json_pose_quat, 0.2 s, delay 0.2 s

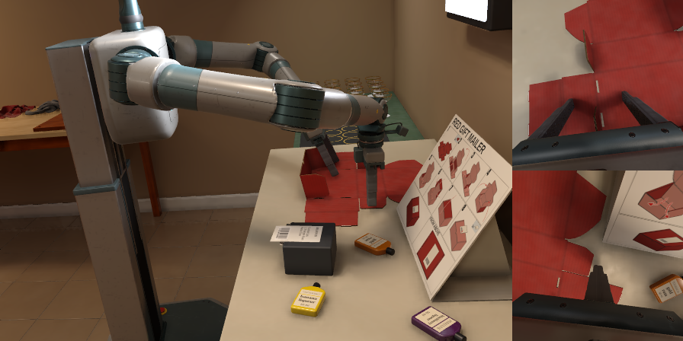R 656 -213 33, -1 1 -100, -11 -99 0, 0. L 623 129 18, 37 -9 -93, -23 -97 0, 116. Base. Camera 321 -1438 632, 2 93 -36, 99 -6 -11
{"right": {"position": [0.656, -0.213, 0.033], "rotation": [0.002, -0.998, 0.055, 0.006], "gripper": 0.000}, "left": {"position": [0.623, 0.129, 0.018], "rotation": [0.022, 0.975, -0.112, 0.190], "gripper": 0.116}, "base": [0.000, 0.000, 0.000]}

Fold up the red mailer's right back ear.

{"right": {"position": [0.659, -0.213, 0.031], "rotation": [0.002, -0.999, 0.054, 0.002]}, "left": {"position": [0.623, 0.129, 0.008], "rotation": [0.020, 0.976, -0.112, 0.187]}, "base": [0.000, 0.000, 0.001]}
